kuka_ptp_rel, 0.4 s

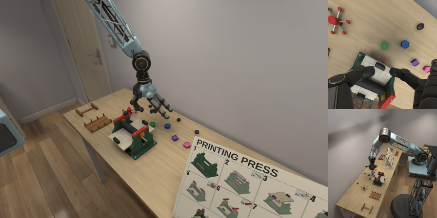R joints -22 58 -28 108 56 29 24, 670 -8 134, 0 0 -100, 33 -94 -1, 34, tips 0 -30 157, 30 125 157, 0 28 160, -30 121 160. Torso joints 750. Base. Camera 148 -519 640, 66 50 -56, 58 -81 -3

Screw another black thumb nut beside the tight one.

PTP_REL {A1 9.40, A2 3.03, A3 7.94, A4 -7.90, A5 -15.06, A6 -2.39, A7 -32.01}
SET_ring({ring_x 0.0, ring_y 1.2, ring_z -0.5})
